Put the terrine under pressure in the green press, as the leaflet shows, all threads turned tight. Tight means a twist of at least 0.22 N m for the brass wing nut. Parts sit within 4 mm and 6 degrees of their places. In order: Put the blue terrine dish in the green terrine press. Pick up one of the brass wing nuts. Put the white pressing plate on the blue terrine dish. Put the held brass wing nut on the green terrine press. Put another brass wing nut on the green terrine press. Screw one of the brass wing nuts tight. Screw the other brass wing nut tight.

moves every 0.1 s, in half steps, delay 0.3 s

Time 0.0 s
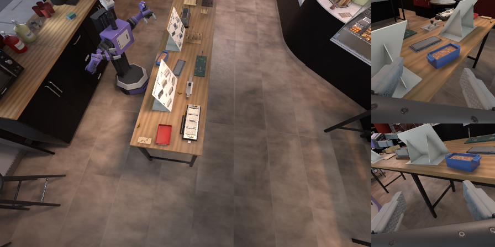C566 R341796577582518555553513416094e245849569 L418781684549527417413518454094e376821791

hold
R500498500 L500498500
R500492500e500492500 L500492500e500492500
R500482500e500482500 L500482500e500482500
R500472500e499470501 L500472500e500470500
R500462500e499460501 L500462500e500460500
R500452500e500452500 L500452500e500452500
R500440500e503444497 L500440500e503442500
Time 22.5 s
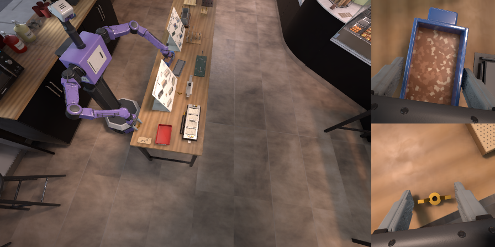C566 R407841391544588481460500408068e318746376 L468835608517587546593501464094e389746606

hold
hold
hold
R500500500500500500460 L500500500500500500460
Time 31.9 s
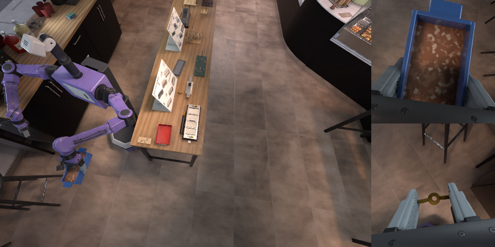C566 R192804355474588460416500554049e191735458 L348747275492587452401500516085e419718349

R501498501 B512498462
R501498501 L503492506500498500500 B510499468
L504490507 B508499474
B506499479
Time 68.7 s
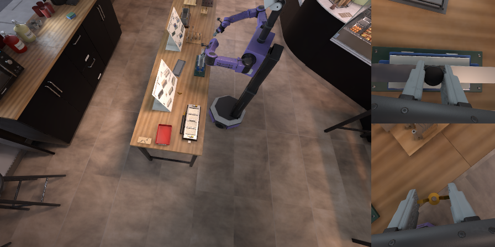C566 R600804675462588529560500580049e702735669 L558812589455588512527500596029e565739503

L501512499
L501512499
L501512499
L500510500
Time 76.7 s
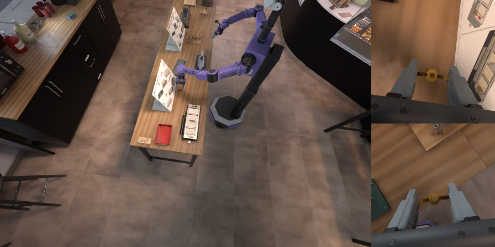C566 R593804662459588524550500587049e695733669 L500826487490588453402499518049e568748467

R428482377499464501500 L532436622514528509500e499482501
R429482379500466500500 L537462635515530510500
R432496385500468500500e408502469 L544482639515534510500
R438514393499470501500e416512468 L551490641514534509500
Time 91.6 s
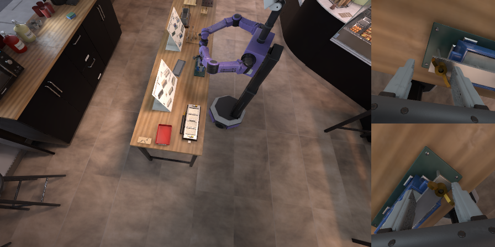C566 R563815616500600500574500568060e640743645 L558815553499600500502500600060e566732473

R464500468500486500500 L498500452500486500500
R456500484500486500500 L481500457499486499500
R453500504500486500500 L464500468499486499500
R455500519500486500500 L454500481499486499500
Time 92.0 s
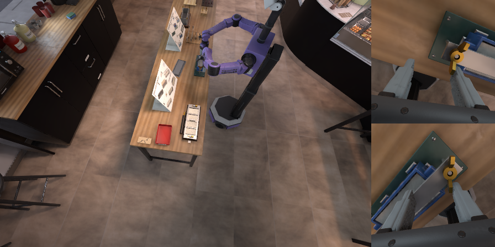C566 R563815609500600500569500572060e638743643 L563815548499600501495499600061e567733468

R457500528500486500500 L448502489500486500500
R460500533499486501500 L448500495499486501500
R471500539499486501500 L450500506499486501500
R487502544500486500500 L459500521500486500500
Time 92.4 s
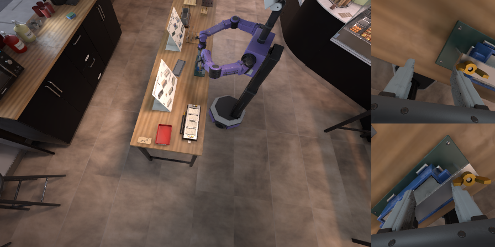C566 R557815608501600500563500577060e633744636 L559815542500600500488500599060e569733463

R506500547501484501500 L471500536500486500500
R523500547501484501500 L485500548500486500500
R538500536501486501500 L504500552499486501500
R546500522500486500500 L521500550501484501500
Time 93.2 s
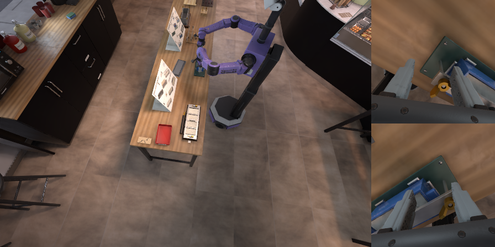C566 R556815619500600500550500586059e636743639 L550815550500600500472500596060e566733472

R546500464499486499500 L561500505500486500500
R530500457499486499500 L555500491500486500500
R512500449500486497500 L543500472501486499500
R495500446500486497500 L533500459501486499500
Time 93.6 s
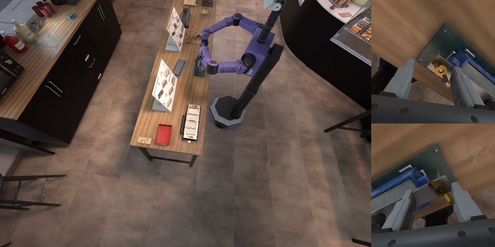C566 R564816616499600500543500590060e641742646 L558816554499600500464500593060e565733475

R478498454500486500500 L515500452501486499500
R465498467500486500500 L499500450499486499500
R456498484500486500500 L481500457499486499500
R452500499500486500500 L465500464499486499500
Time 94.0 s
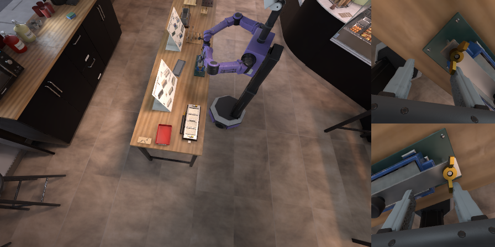C566 R568816610500600500536500593060e641741646 L566816552499600500457499590061e566734472

R450500509500486500500 L457500470500486500500
R450500515499486501500 L452500474500486500500
R457500525500486503500 L452500488500486500500
R470500535501486501500 L453500504500486500500
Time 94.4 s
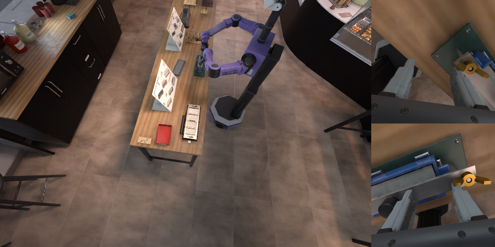C566 R561816606501600500528500596060e635742638 L564816544500600500450500586060e568734464

R490500547501486501500 L460500525500486500500
R505500551500486500500 L468500539499486501500
R522500548500486500500 L484500549499486501500
R532500541500486500500 L495500552499486501500
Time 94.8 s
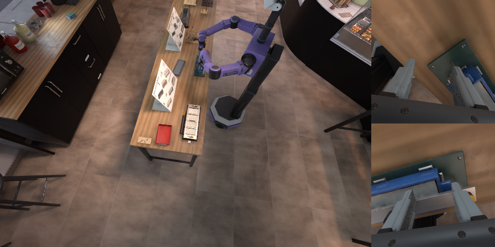C566 R555816609500600500521500598060e633743635 L557816542500600501444500583060e568734463

R529502539 L495500547
R522502537 L488500539501494501500
R527500527 L498500535
R535500513 L515500533
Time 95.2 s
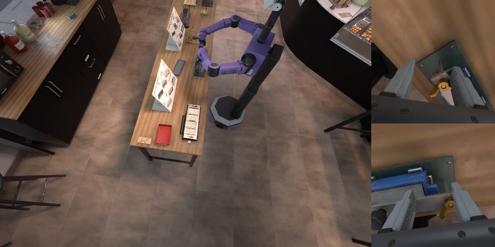C566 R557816617500600500512500599059e637742641 L553816549500600499437500578060e566734472

R533500502 L521500524
hold
hold
hold
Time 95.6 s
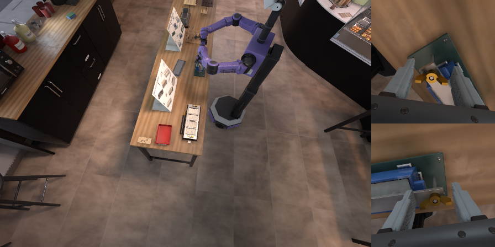C566 R562816621500600500511500599060e641741646 L553816555499600500435500576060e565735477

hold
L500500500
R501498499500500500460 L501500501500500500460
R501498499500500500460 L503498500500500500460
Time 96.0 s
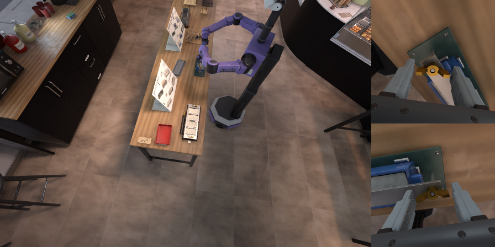C566 R564816621500600500511500599060e641741646 L555816556499600500436499577060e565735477

R501498499500500500460 L500500500500500500460
R500500500500500500490 L500500500500500500490
R500500500500500500490 L500500500500500500490
R500500500500500500490 L500500500500500500490
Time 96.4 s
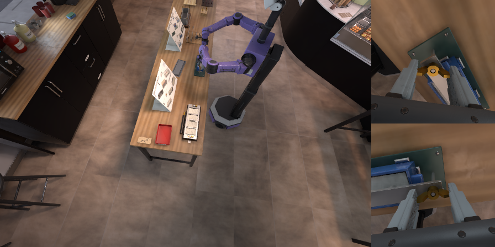C566 R564816621500600500511500599049e641741646 L555816556499600500436500576049e565735477

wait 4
L500500500500522500500
L500500500500542500500
L500500500500560500500
L500500500500566500500
L500500500500570500500
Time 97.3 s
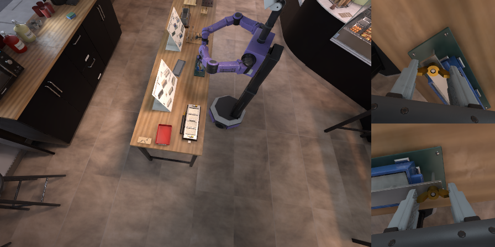C566 R564816621500600500511500599049e641741646 L555816556499600500442500582049e565734477

L500500500500570500500
L500500500500570500500
L500500500500570500500
L500500500500570500500
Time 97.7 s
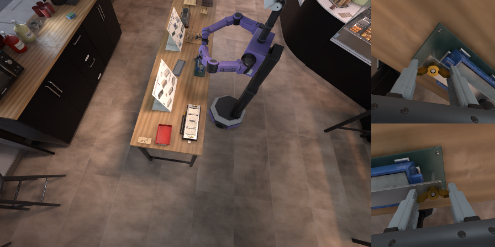C566 R564816621500600500511500599049e641741646 L555816556500600500471500596049e565733477

L500500500500568500500
L500500500500556500500
L500500500500544500500
L500500500500532500500
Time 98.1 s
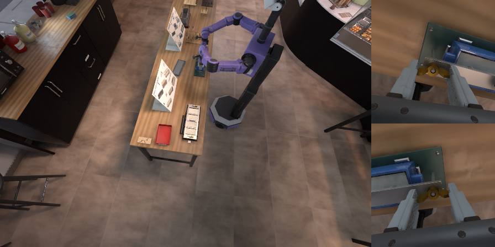C566 R564816621500600500511500599049e641741646 L555816556500600500509500600049e565732478

L500500500500528500500
L500500500500500500500
L500500500500492500500
hold
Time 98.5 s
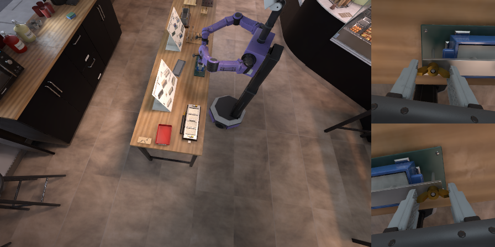C566 R564816621500600500511500599049e641741646 L555816556500600500531500595049e565731478

hold
hold
R500500500500522500500
R500500500500542500500
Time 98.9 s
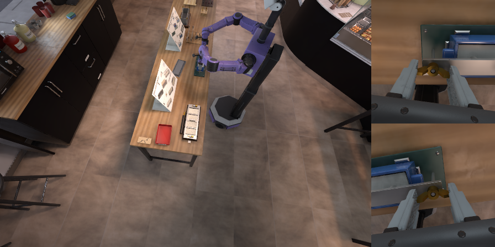C566 R564816621500600500511500599049e641741646 L555816556500600500531500595049e565731478

R500500500500560500500
R500500500500566500500
R500500500500556500500
R500500500500542500500
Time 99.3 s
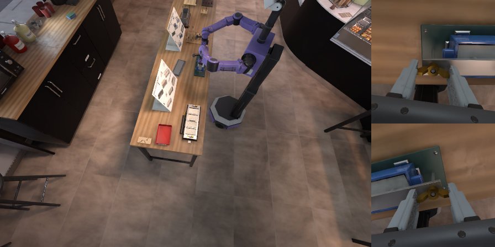C566 R564816621500600500528500596049e641741646 L555816556500600500531500595049e565731478

R500500500500532500500
R500500500500526500500
R500500500500526500500
R500500500500524500500
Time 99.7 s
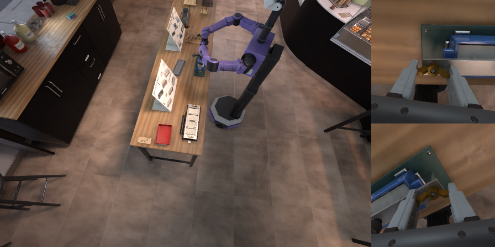C566 R564816621500600500552500586049e641742646 L555816556500600500530500595049e565731478

R500500500500526500500
R500500500500526500500
R500500500500494500500 L500500500500500500500
hold
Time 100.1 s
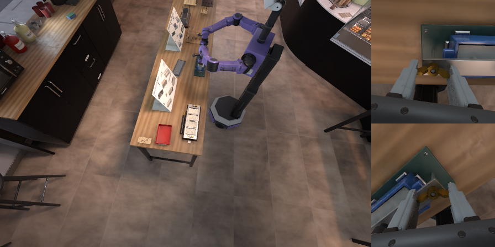C566 R564816621500600500561500579049e641742646 L555816556500600500530500595049e565731478

hold
hold
hold
R500500500500518500500
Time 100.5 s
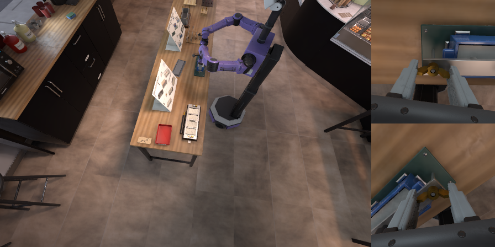C566 R564816621500600500562500578049e641742646 L555816556500600500530500595049e565731478

R500500500500540500500
R500500500500562500500
R500500500500568500500
R500500500500558500500
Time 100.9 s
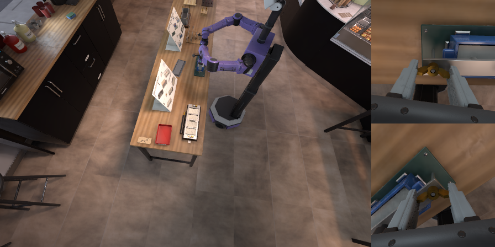C566 R564816621500600500566500575049e641742646 L555816556500600500530500595049e565731478

R500500500500544500500
R500500500500532500500
R500500500500528500500
R500500500500526500500
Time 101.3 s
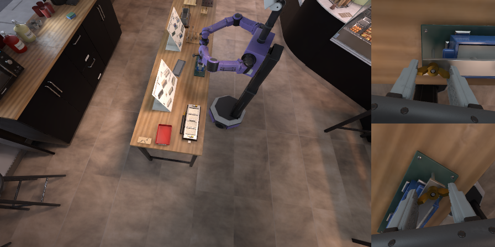C566 R564816621500600500586500550049e641743647 L555816556500600500530500595049e565731478

R500500500500526500500
R500500500500538500500
R500500500500552500500
R500500500500564500490
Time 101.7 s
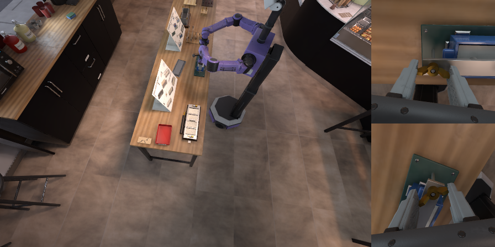C566 R564816621500600500593500537047e642744647 L555816556500600500530500595049e565731478

R501500499500568500490
R501500499500568500490
R500500497500568500490
R497500497500568500490
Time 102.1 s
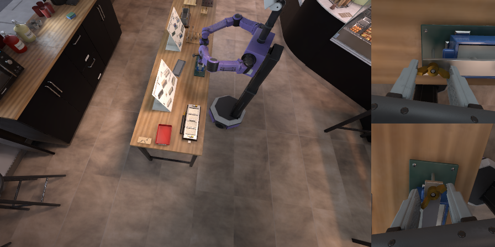C566 R564816621500600500599500511042e642744647 L555816556500600500530500595049e565731478

R499500499500570500490
R500500500500570500476
R500500500500570500500
R500500500500570500500
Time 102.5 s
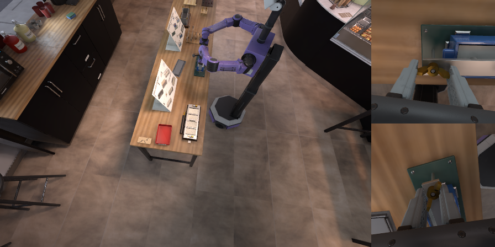C566 R564816621500600500596500473022e642746647 L555816556500600500530500595049e565731478

R500500500500568500500
R500500500500556500500
R500500500500542500500
R500500500500530500500
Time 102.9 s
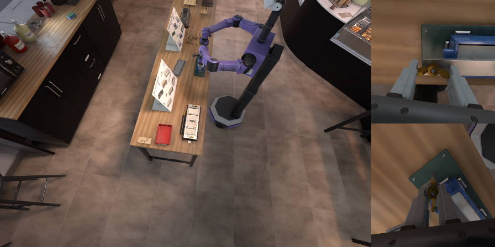C566 R564816620500600500579500438019e642747647 L555816556500600500530500595049e565731478

R500500500500526500500
R500500500500524500500
R500500500500526500500
R500500500500538500500
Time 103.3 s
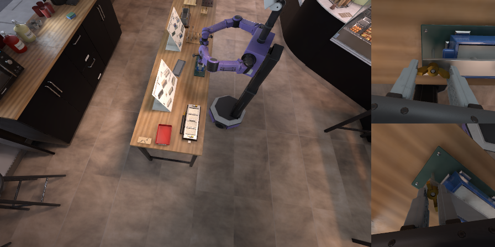C566 R564816620500600500562500421019e642748647 L555816556500600500530500595049e565731478

R500500500500552500500
R500500500500562500500
R501500501500564500500
R501500501500548500500
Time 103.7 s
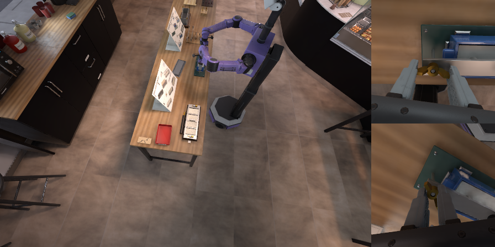C566 R564816620500600500548500412018e642748647 L555816556500600500530500595049e565731478

R500500500500530500500
hold
hold
R500500500500498500500
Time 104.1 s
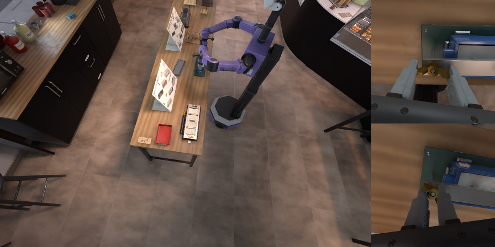C566 R564816621500600500520500402018e643750647 L555816556500600500530500595049e565731478

hold
hold
hold
hold
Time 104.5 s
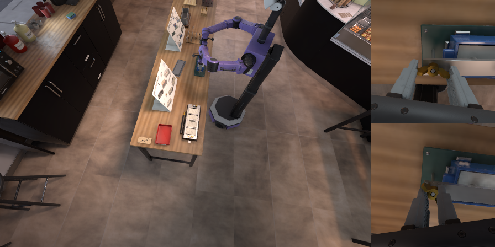C566 R564816621500600500518500402018e643750647 L555816556500600500530500595049e565731478

R500500500500500500540 L500500500500500500517
R500500500500500500540
R500500500500500500540
hold
hold
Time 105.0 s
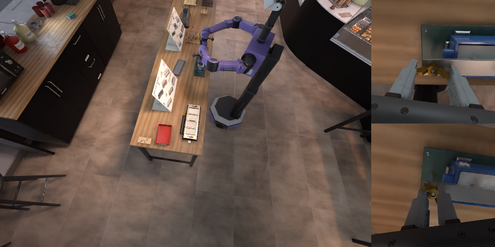C566 R564816621500600500518500402041e643750647 L555816556500600500530500595066e565731478

hold
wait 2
R500474500 L500470500
R501446501 L501438501
R497410508501498504500 L497400508504500504500
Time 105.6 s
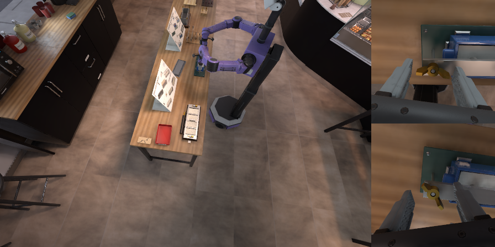C566 R564816621500600500518500402065e643750647 L555816556500600500530500595066e565731478

R493390515506496509500 L494378517508502511500
R483388534510492519500 L484370532517504520500
R471396551515488527500 L477374548524506527500
R464412563519484534500 L470384558529506533500
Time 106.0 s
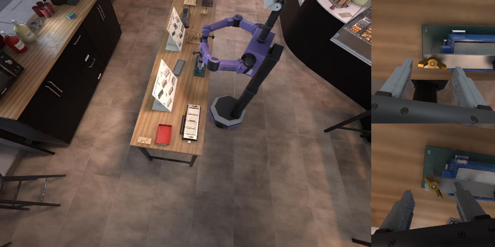C566 R563807621499600501519501402065e643746648 L555806557499600501530499595066e566728477

R460424567519482537500 L468390565532506536500
R460432570521480538500 L467394566532506539500
R460434567518480538500 L470398563532506536500
R461434566518482538500 L474412553528506531500
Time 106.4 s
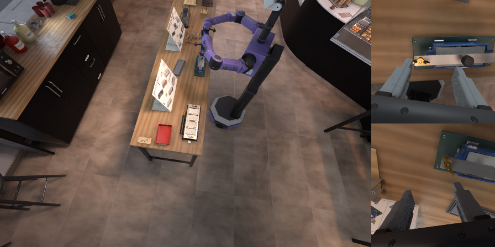C566 R559791629484598508524512404065e646738651 L551786564484598514533492594066e568720474

R462436562517484537500 L481432541522504523500
R468448551512486533500 L488458525514502514500
R474460539508488526500 L493480513
R484476524505492517500
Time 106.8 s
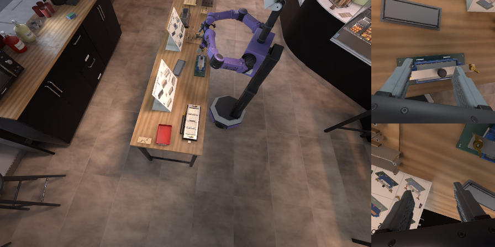C566 R552779641460590516531529409065e654736657 L546769574466588532539482590066e570715473

L499498501501500501500
L500500500
hold
hold
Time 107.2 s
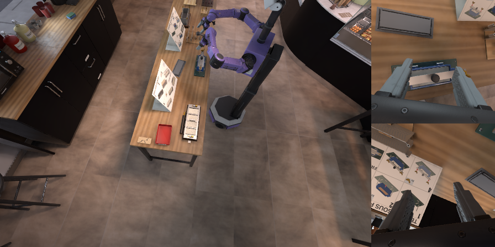C566 R549774646449585517532536412065e657736659 L545767576463586535540481590066e570715473

hold
hold
hold
hold
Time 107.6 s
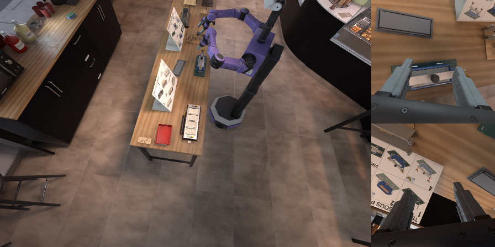C566 R549774646449584517532537413065e657736659 L545767576463586535540480589066e570715473

hold
hold
hold
hold
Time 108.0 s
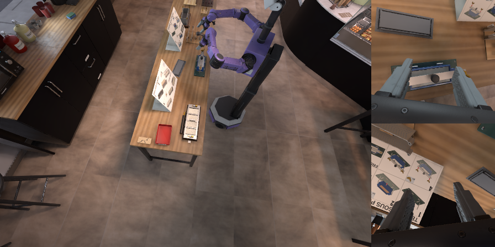C566 R549774646449584517532537413065e657736659 L545767576463586535540480590066e570715473

hold
hold
hold
hold
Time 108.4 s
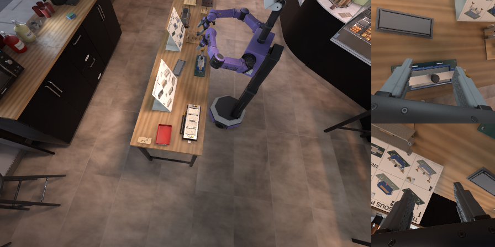C566 R549774646449584517532537413065e657736659 L545767576463586535540480590066e570715473

done
